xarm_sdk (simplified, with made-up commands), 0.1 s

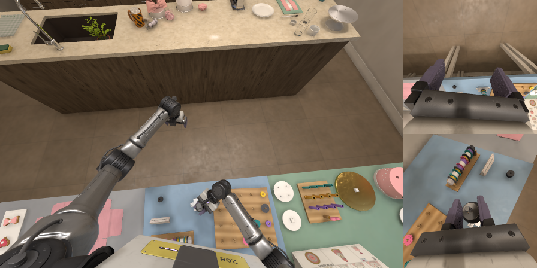R 121 4 199, -61 51 -60, 64 77 0, 31. L 542 202 273, 0 0 -100, 0 -100 0, 94. Base. Camera 215 8 1002, 36 5 -93, 15 -99 0
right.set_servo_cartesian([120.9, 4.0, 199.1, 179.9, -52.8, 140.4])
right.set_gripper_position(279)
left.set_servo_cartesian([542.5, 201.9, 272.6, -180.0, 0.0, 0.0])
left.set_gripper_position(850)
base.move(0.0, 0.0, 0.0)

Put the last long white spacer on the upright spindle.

right.set_servo_cartesian([120.8, 4.0, 196.2, 179.9, -52.8, 140.5])
right.set_gripper_position(417)
base.move(0.0, 0.2, 0.0)
